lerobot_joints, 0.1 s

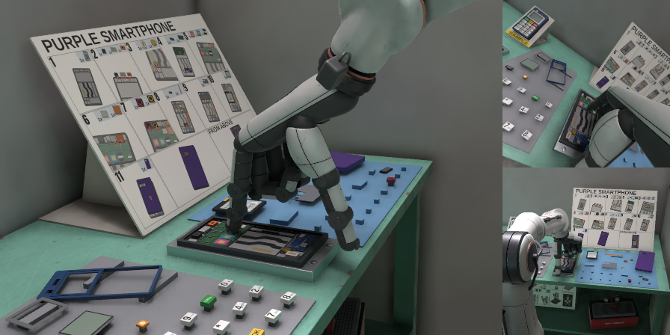R joints -4 -6 117 -19 41 3, 582 38 803, -5 0 -100, 100 -8 -5, 98, tips 22 -15 175, 22 147 177, 9 62 106, -14 58 94, -30 56 85. Torso joints 238. Base. Camera 281 654 1098, 47 -83 -30, -88 -47 -5
{"j1.pos": -3.7, "j2.pos": -5.6, "j3.pos": 117.1, "j4.pos": -18.7, "j5.pos": 40.7, "j6.pos": 3.1, "grip.pos": 72, "thumb_x.pos": 21.8, "thumb_y.pos": -15.5, "thumb_z.pos": 175.1, "index_x.pos": 21.7, "index_y.pos": 146.9, "index_z.pos": 176.6, "middle_x.pos": 8.6, "middle_y.pos": 61.6, "middle_z.pos": 105.5, "ring_x.pos": -13.7, "ring_y.pos": 57.6, "ring_z.pos": 94.0, "little_x.pos": -30.0, "little_y.pos": 55.6, "little_z.pos": 84.5, "t1.pos": 238.4, "forward.pos": 0.0, "left.pos": 0.0, "turn_left.pos": 0.0}

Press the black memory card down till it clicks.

{"j1.pos": -1.6, "j2.pos": -5.5, "j3.pos": 117.0, "j4.pos": -12.1, "j5.pos": 40.0, "j6.pos": -7.5, "grip.pos": 72, "thumb_x.pos": 21.3, "thumb_y.pos": -15.1, "thumb_z.pos": 175.7, "index_x.pos": 22.2, "index_y.pos": 151.4, "index_z.pos": 175.2, "middle_x.pos": 8.7, "middle_y.pos": 62.3, "middle_z.pos": 105.6, "ring_x.pos": -13.7, "ring_y.pos": 57.7, "ring_z.pos": 93.7, "little_x.pos": -30.4, "little_y.pos": 55.7, "little_z.pos": 84.0, "t1.pos": 238.4, "forward.pos": 0.0, "left.pos": 0.1, "turn_left.pos": 0.0}
